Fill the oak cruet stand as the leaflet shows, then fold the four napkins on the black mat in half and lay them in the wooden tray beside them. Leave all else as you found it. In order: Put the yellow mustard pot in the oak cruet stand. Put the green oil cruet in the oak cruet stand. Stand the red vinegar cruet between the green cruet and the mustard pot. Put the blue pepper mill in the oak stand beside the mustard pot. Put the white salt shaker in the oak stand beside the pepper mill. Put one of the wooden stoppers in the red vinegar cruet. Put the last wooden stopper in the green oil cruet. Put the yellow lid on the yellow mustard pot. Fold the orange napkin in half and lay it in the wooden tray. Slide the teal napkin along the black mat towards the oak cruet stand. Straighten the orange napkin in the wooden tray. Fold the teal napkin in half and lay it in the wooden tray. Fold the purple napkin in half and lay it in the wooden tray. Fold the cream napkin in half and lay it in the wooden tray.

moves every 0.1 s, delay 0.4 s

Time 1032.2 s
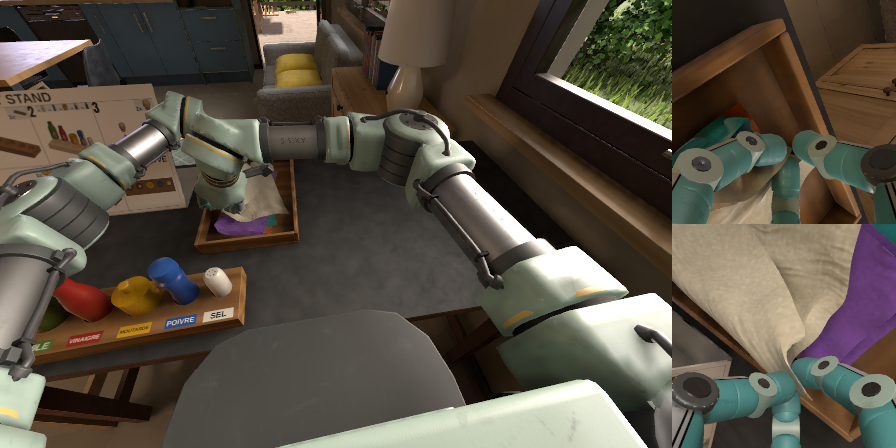C548 R435595353462584538498540409000t500499639i510508648m493506646e527548333 L424603409505581558476445580005t500515647i508497646m492497646e403559306 E490548

R507500501500501498500
R508501501500502498500
R509501501500502498500
R510501501499502498500
R510501501499502498500
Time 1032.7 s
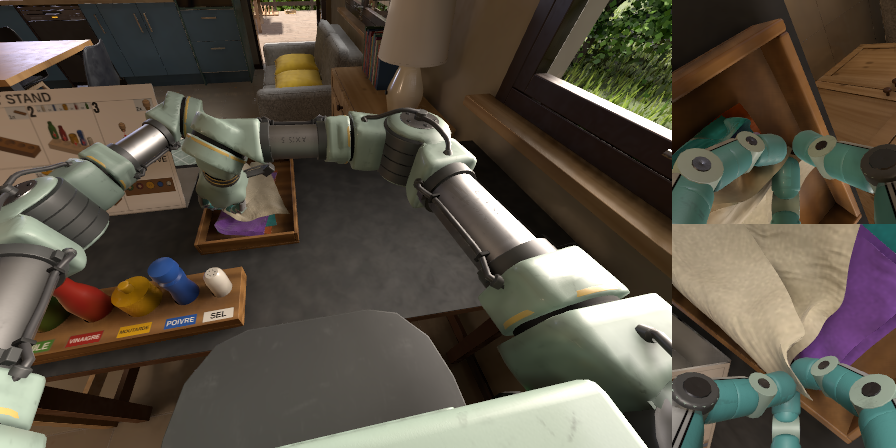C548 R435596354463585538498540408000t500499639i510508648m493506646e527548333 L424603409505581558476445580005t500515647i508497646m492497646e403559306 E490548

R510501501500503497500
R510502501
R510501501500503497500
R510501501
